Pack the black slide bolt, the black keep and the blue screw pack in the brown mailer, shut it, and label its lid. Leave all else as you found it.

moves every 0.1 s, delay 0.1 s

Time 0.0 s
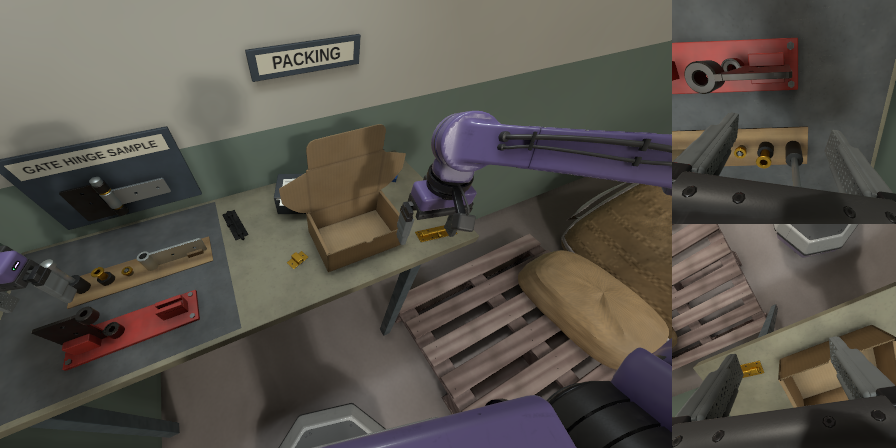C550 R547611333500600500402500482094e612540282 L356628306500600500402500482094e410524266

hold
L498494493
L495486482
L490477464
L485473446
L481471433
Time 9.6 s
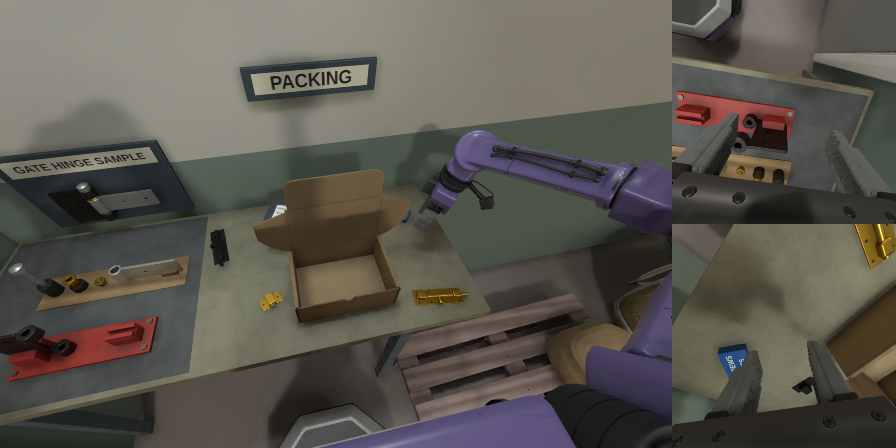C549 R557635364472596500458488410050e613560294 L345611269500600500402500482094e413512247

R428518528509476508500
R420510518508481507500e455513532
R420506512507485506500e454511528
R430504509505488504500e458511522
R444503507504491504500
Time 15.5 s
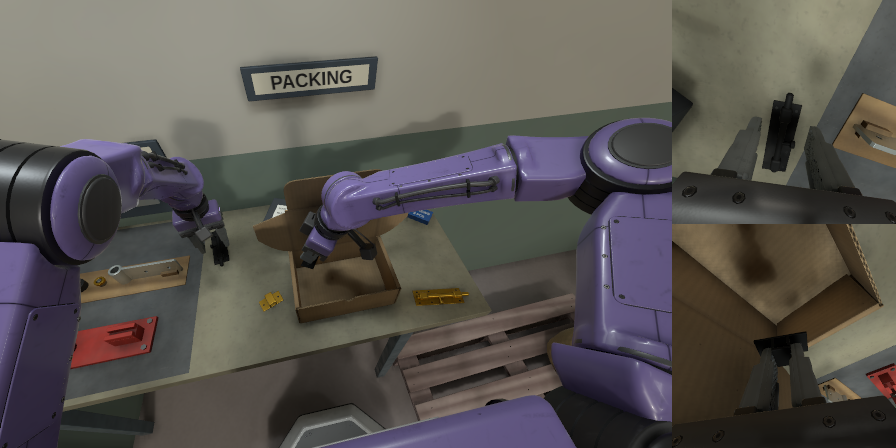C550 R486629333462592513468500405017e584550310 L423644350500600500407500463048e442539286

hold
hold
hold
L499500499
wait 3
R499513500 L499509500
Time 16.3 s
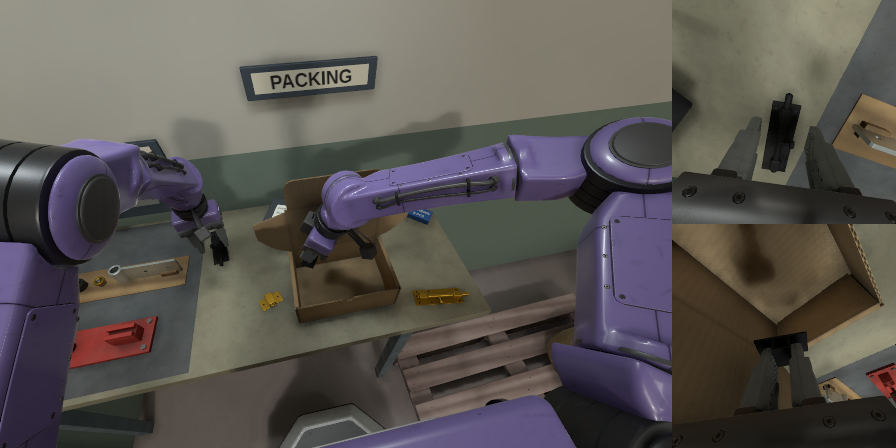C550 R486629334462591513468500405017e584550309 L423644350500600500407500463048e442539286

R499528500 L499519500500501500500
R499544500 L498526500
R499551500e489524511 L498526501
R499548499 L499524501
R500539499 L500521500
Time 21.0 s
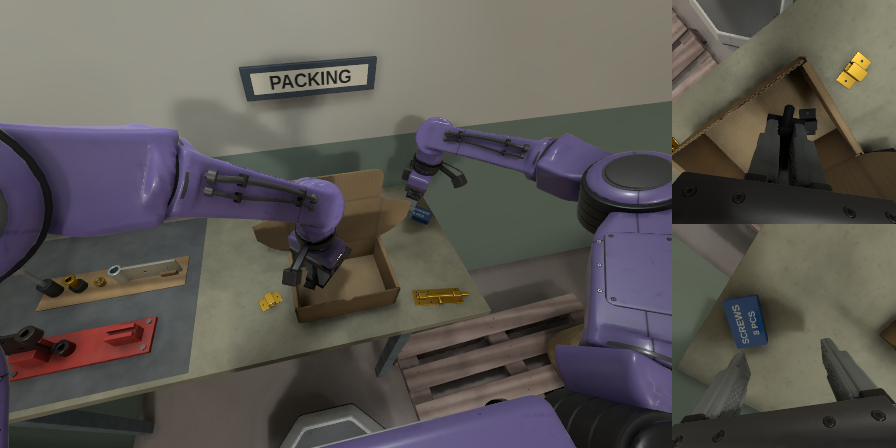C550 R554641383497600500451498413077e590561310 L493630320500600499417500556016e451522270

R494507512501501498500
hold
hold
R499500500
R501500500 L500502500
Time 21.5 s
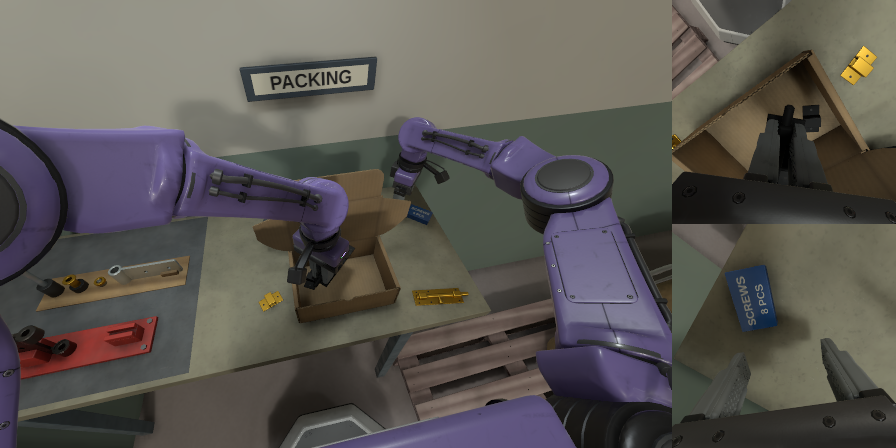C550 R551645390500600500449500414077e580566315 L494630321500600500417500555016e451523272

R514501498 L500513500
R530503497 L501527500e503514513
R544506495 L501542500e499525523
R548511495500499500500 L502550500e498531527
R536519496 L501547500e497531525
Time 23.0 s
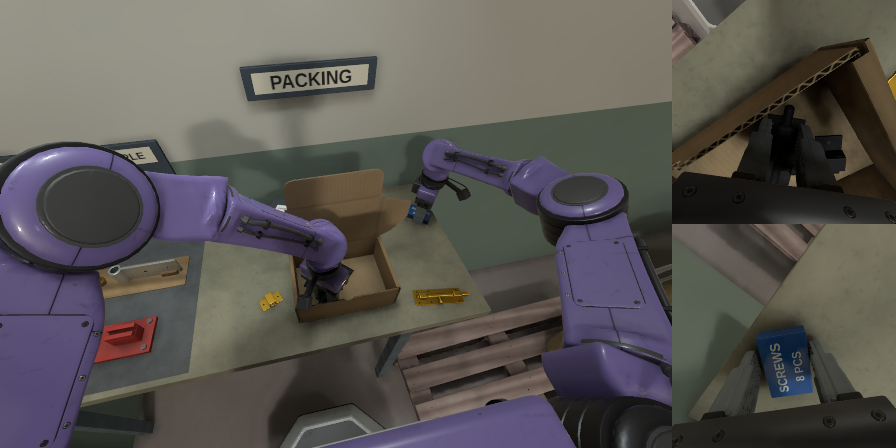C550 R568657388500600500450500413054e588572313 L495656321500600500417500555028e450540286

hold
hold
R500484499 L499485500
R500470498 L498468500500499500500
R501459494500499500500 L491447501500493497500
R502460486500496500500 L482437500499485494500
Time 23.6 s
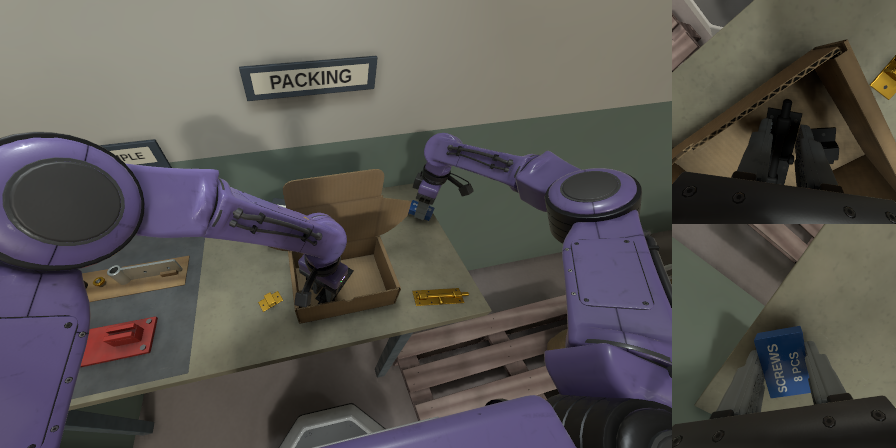C550 R568652387500600500450500413044e589569311 L494650321500600500416500555028e448537284

R503465472500491500500 L469436501498474489500e446464472
R502471460500486500500e540480472 L460441502497466485515
R501477451500482500500e543485468 L455448503496460483500
R500480449499480500500e540492467 L453455503495458482500
R499483452499481500500 L455461504493458482500
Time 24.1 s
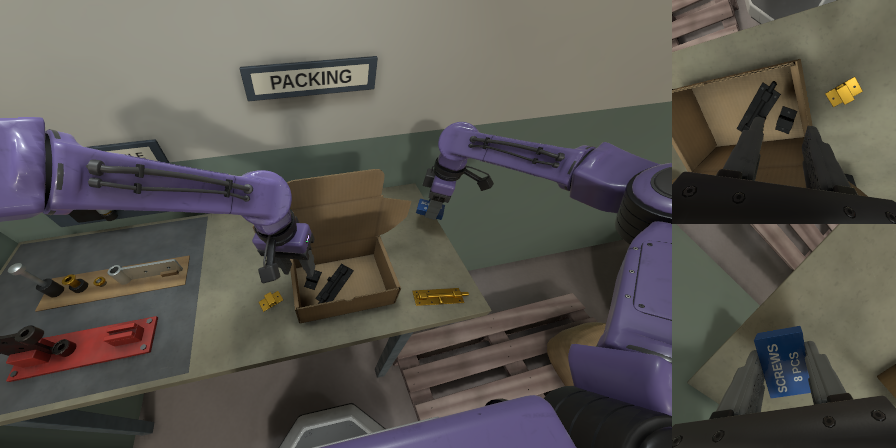C550 R569638374500600501466501406044e603560302 L480624322519598501403518515043e427523272

R497486456499482500500 L457468505492459482500
R491488454499482500500 L463477505491463483500
R483488450499480500500 L469486505491467484500
R467488446499480500500 L474493504489469484500
R452490445499481500500e503496495 L475497504487469484500
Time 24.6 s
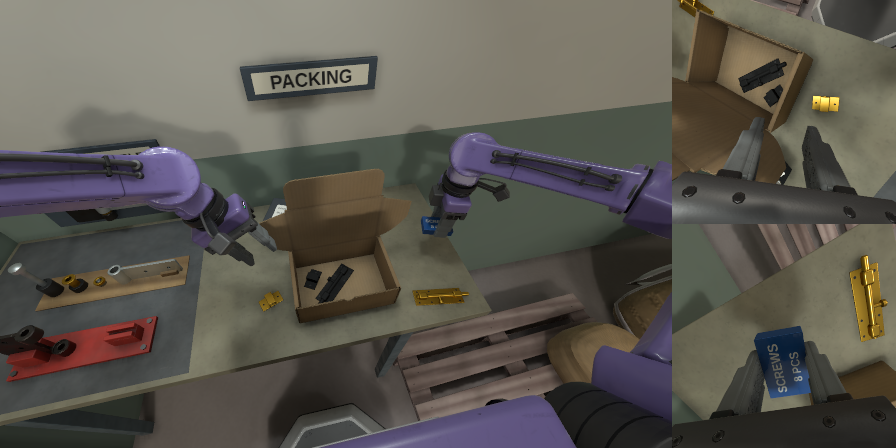C550 R566632356500600501490501401044e615558290 L465613324540592506416539463043e406521258

R437494451499484500500e489490510 L475499505485468483500
R429498458499487500500e474484523 L475500506484469482500
R425501465499490500500e462479531 L477500506483470482500
R425502469499492500500e455478533 L479499507482472482500
R435502473500493501500e456484529 L484500510480472481500
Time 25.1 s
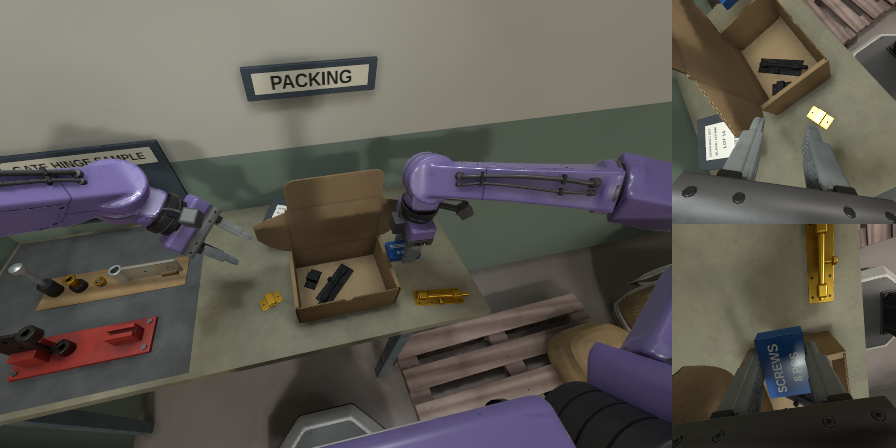C550 R541630336501600500513500401044e610553294 L454613326558581510454543422043e395527253

R448502479500495501500e463490523 L489500514477472479500
R468501487e477495513 L495501520475472478500
Re488498507 L500501523474473479500
L503502522478477482500
L503501518483482485500
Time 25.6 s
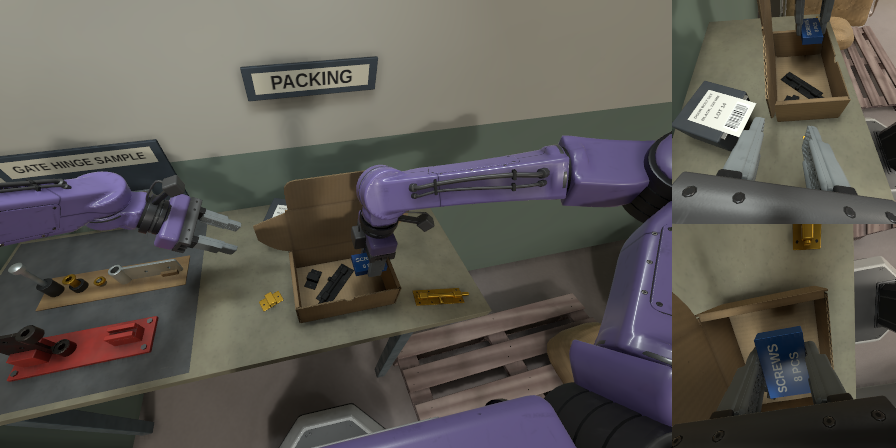C550 R521631328500600500519500402044e597549303 L450613334577562514506514401043e389535256

L502501511490489491500
R499500500500499500500
R499500500
hold
L500500500500500500500
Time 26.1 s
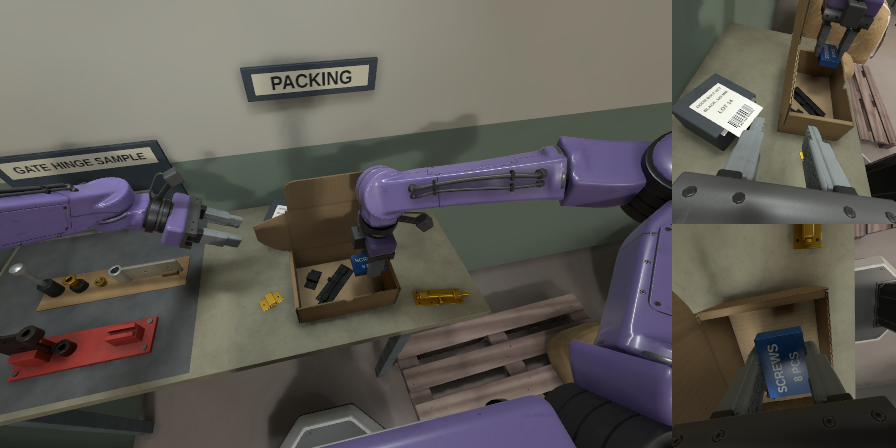C550 R521631328500600500520500402044e596549303 L451614337581556517520500402043e388539259

hold
R500502500
R500513500
R500527500
R500543499
R499551499e491523513
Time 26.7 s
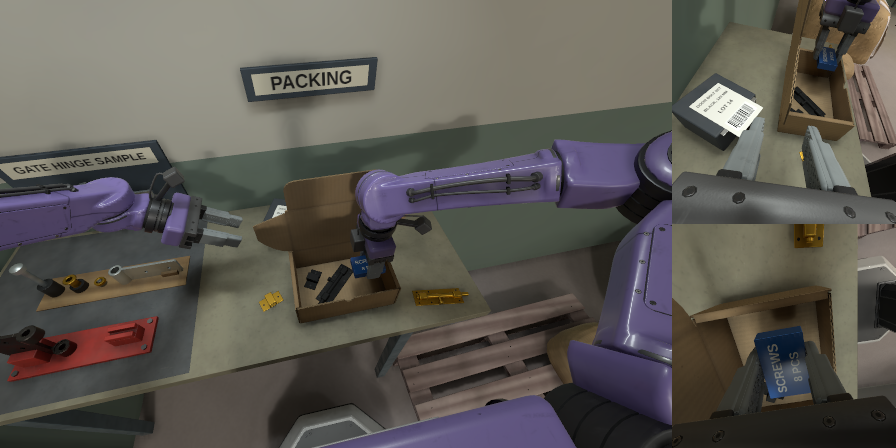C550 R521633328500600500520500402044e595550304 L451614338581556517520500402043e388539259

R499548499
R500539499
R500529500 L501499499
R501522499500500500513
R500514499
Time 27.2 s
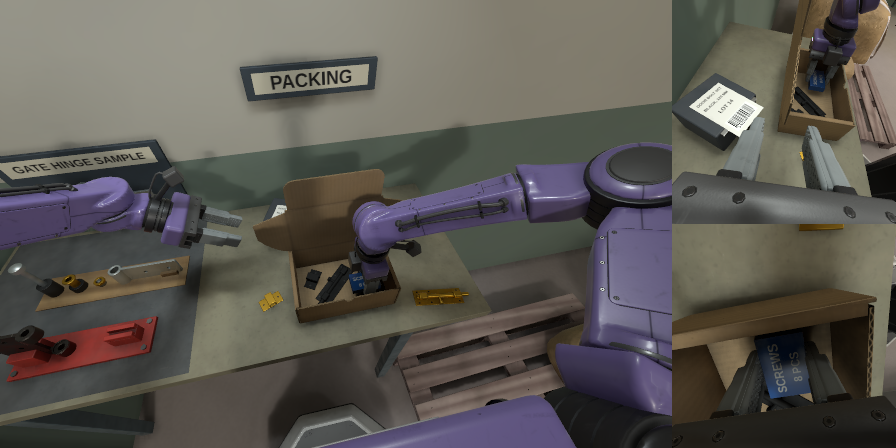C550 R520653328500600500520500402044e592558309 L451613337581556517520500402043e388539259

hold
hold
hold
hold
R500484500e506494496
R501466501500500500485e511486491
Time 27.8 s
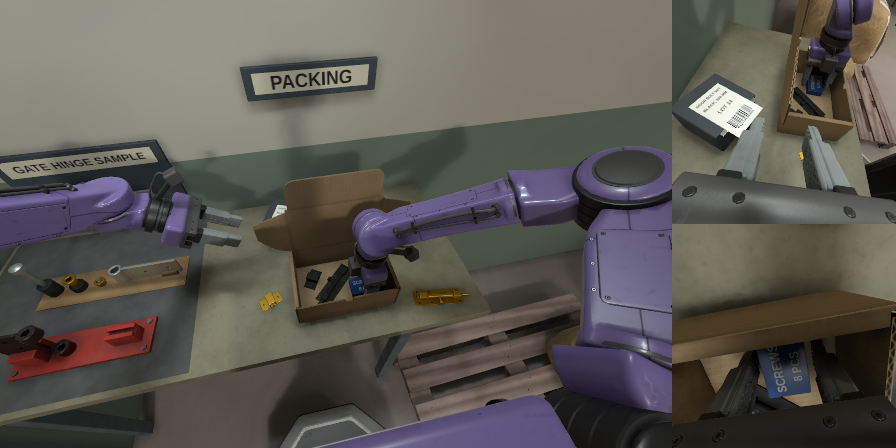C550 R520657328500600500520500402057e591560310 L451613337581556517520500402043e388538259

R507445505500500501500e520478483
R516433508e527475476
R528429514500500502500e535479470
R537430519499500502500e538485467
R543433524499500503500e536492467
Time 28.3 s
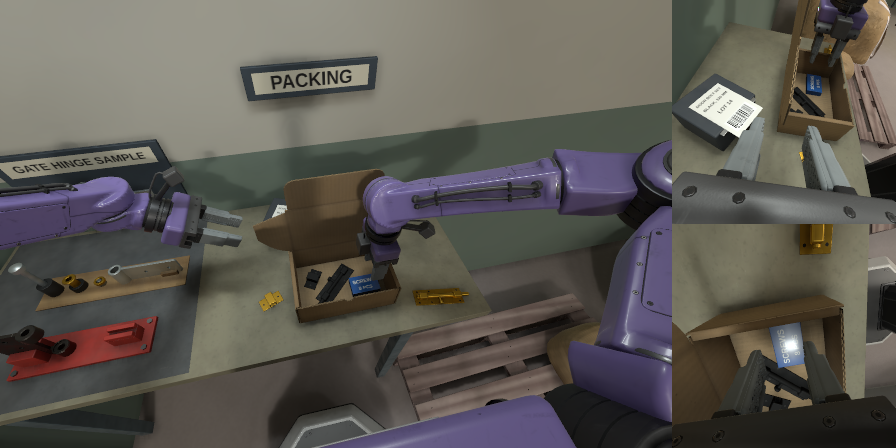C550 R524638330499600500520500402042e600552302 L451613337581556516520500402043e388538259

R545436527499500503500e530496470
R541440529499500503500
R534446531499500504500
R522459531499500504500
R510472531498500504500
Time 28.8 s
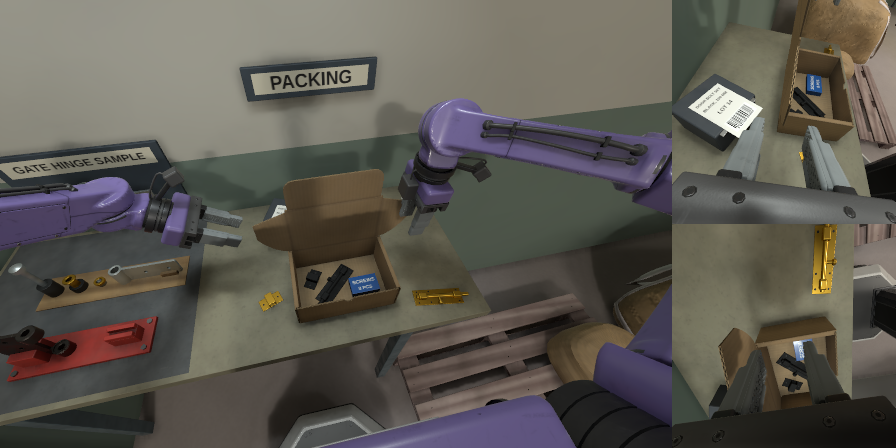C550 R541610340494600500520501402042e611549290 L451613337581556516520500402043e388539259

R497485532498500506500
R490492533498500508500
R490497524499500507500
hold
R498499503
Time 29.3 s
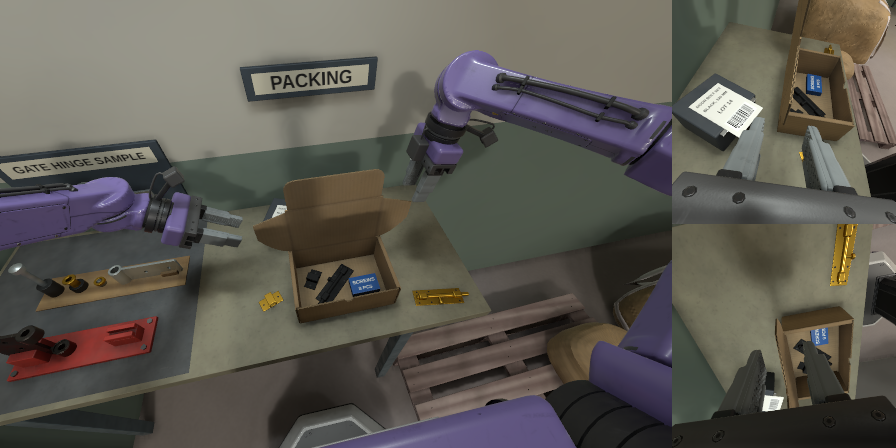C550 R543600354485599497520500402042e607547294 L451613337581556517520500402043e388538259

hold
hold
hold
R500501502 L499500502 B499500500
R500500503 L499500503 B498500500
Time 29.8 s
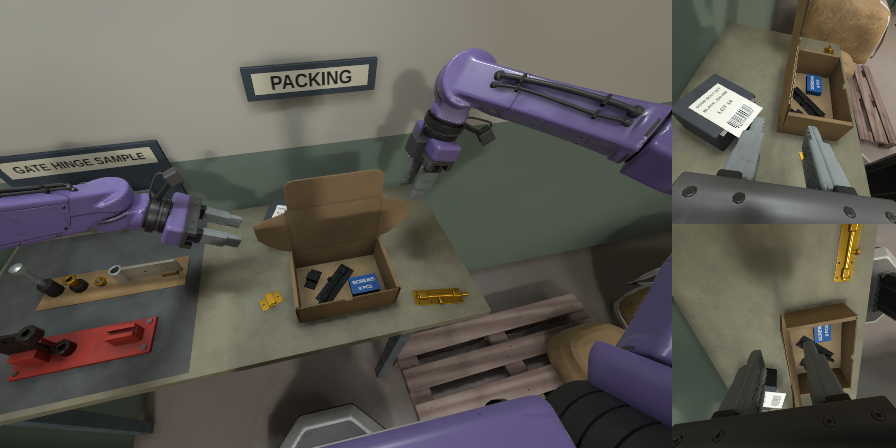C550 R542600356483598497520500402042e607547294 L451613337581556517520500402043e388539259

R499500504 L499500504 B496500500
R499500506 L499500506 B494500500
R498500508 L498500508 B492500500
R498499510 L498499510 B491500500
R498499512e492502508 L498499512 B490500500
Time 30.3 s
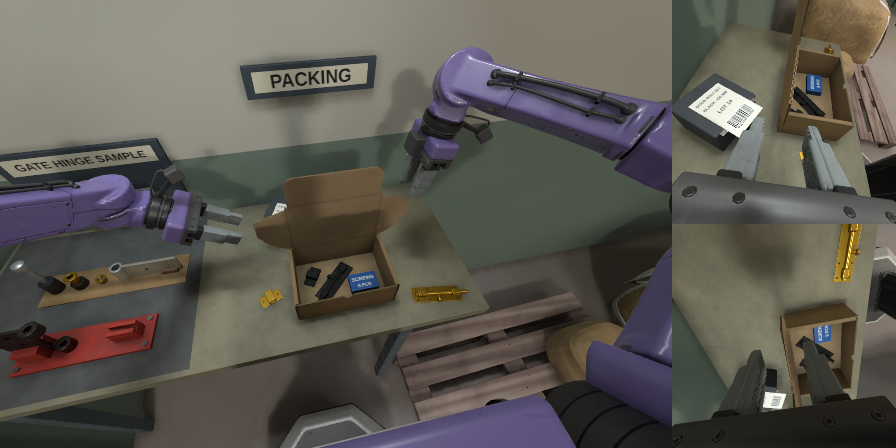C550 R542600358483598497520500402042e605547295 L450613340581556516520500402043e389539261

R498500513 L498500513 B488500500
R497500515 L497500515 B487500500
R497500516 L497500516 B486500500
R496500517 L496500517 B485500500
R496500518 L496500518 B484500500
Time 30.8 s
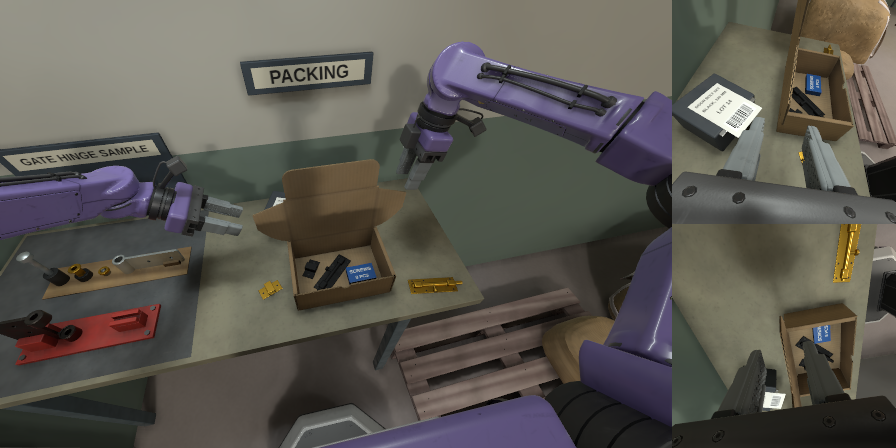C550 R541600364483598496520500402042e601548299 L449613346581556516520500402043e391541265

R496499519 L496499519 B483500500
R496500519 L497499520 B483500500
R496500520 L497500520 B483500500
R496500520 L496500520 B483500500
R496500521 L496500520 B483500500
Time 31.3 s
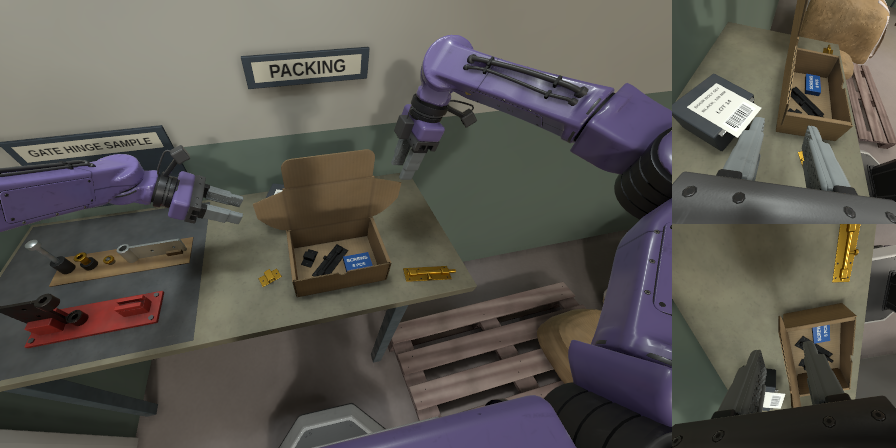C550 R539600372483598496520500402042e594548304 L448613354581556516520500402043e394544271

R496499520 L496500520 B483500500
R496500519 L497500519 B484500500
R496500518 L496500519 B485500500
R497500518 L496500518 B485500500
R497500517 L496500517 B486500500
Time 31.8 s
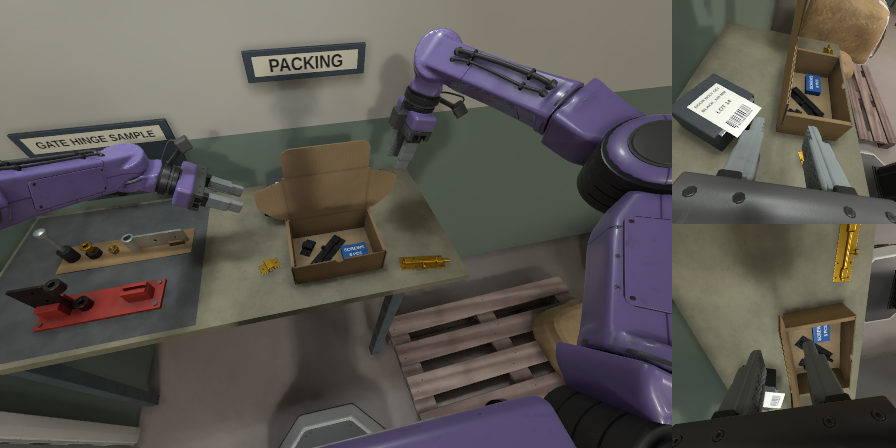C550 R537600381483598496520500402042e586549309 L446613362581556516520500402043e398549277

R497500515 L497500515 B487500500
R498500513 L498500514 B489500500
R498500513 L498500513 B490500500
R497500511 L499500511 B492500500
R498500509 L498500509 B493500500
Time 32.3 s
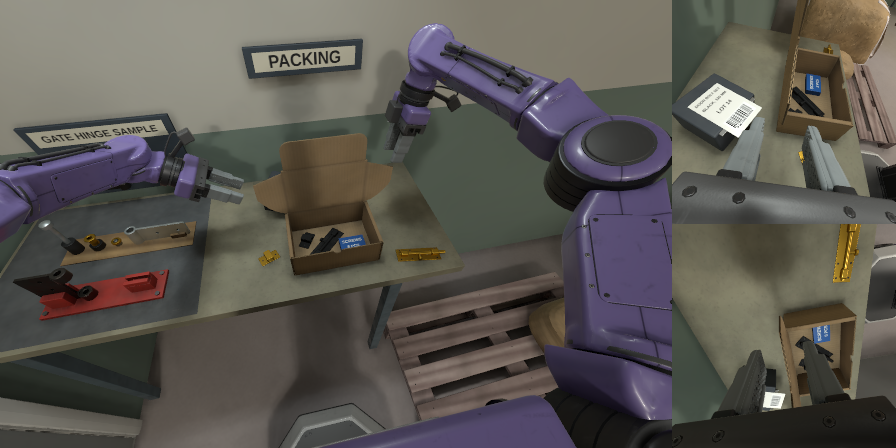C550 R536600387483598496520500402042e578551312 L445613369581556516520500402043e402554281

R499500507 L499500506 B495500500
R499500505 L499500504 B496500500
L500500503
hold
hold
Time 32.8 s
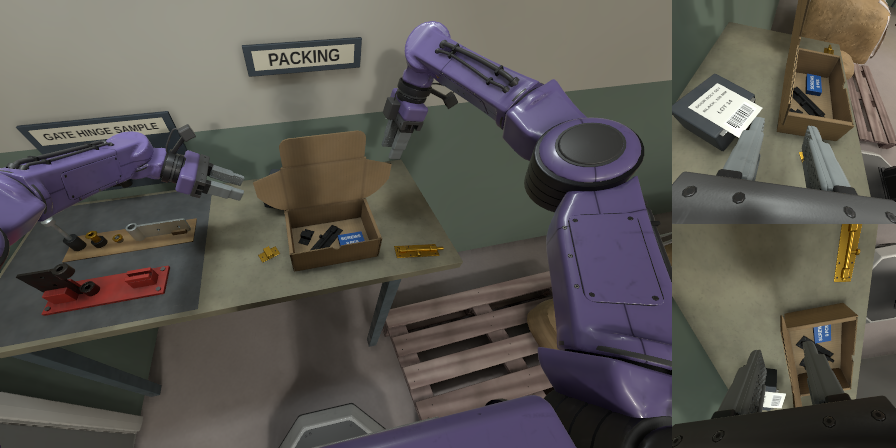C550 R536600390483598497520500402042e574552313 L444613372581556516520500402043e403556283

hold
hold
R500501499 L501501500
R498510499 L508506501
R496520499 L516512502
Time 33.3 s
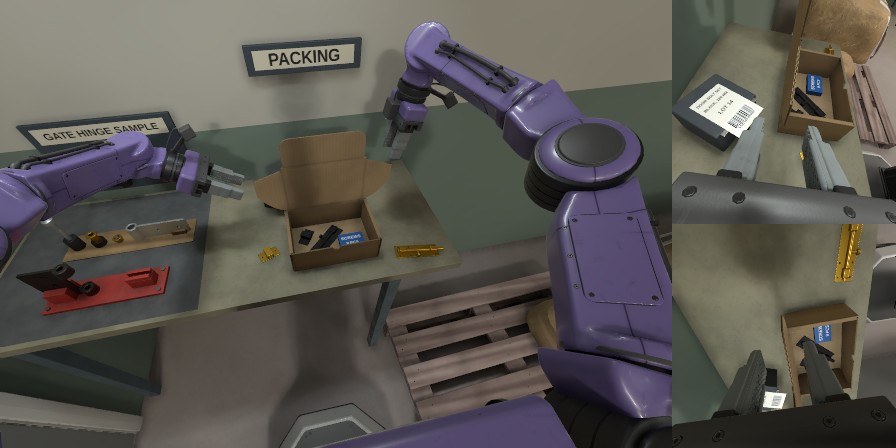C550 R536600390483598497520500402042e574552313 L445613372581556517520500402043e404556283

R495529500 L523516504
R495531500 L525517505
R495530499 L524517505
R495526499500500500464 L521514504500500500464
R497518499 L514510502
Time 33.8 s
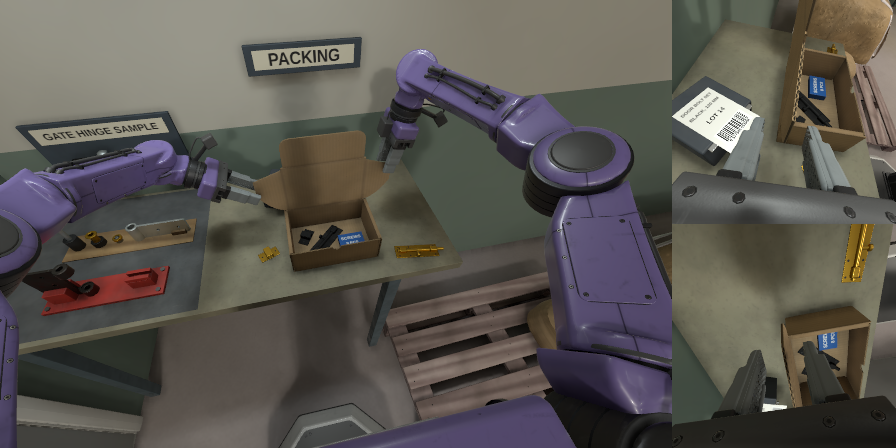C550 R533612390483598497520500402042e575556314 L454620374581556516520500402043e407559286

R498509499
hold
L501501500500499500500
R499502498500505500500 L502501499500495500500
R500502496500510500500 L502501497500489500497
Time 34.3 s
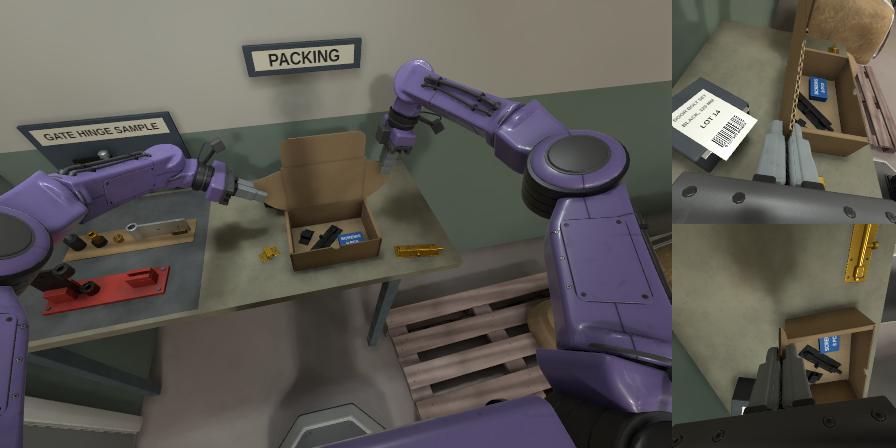C549 R533615390483598497520500402007e575557315 L456622374581556517520500402007e409560287

R500502491500519500500 L504501493500481500505
R499502488499526500500e520489490 L506501490500474500500
R498502485499532500500 L508500488500468500500
R496502484499536500500 L511500487500464500500
R494502483500537500500 L513501487499463500500
